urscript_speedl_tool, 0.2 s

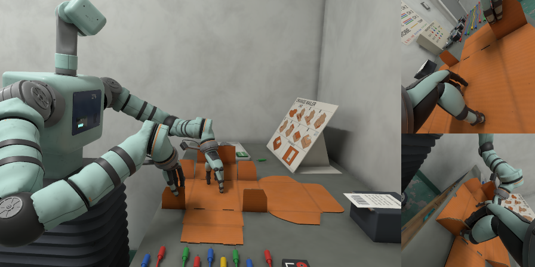R -66 310 697, 18 98 -1, 25 -4 97, 0, tips 13 34 103, 18 45 104, 4 47 105. L 45 354 843, 0 100 1, -50 -1 86, 45, tips 11 -1 104, 12 -80 104, 5 -36 62. Base. Camera 368, 0 20 98, 100 0 0

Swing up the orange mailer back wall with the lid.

speedl(in_tool([0.000, 0.000, 0.000, 0.00, 0.00, 0.00]), a=5) # right
rq_move(255) # right
set_thumb([0.002, 0.010, -0.005]) # right
set_index([-0.002, -0.007, -0.003]) # right
set_middle([0.000, -0.007, -0.004]) # right
speedl(in_tool([0.000, 0.000, 0.000, 0.00, 0.00, 0.00]), a=5) # left
rq_move(160) # left
set_thumb([0.000, 0.000, 0.000]) # left
set_index([0.000, 0.000, 0.000]) # left
set_middle([0.000, 0.000, 0.000]) # left
set_base([0.000, 0.000, 0.00])
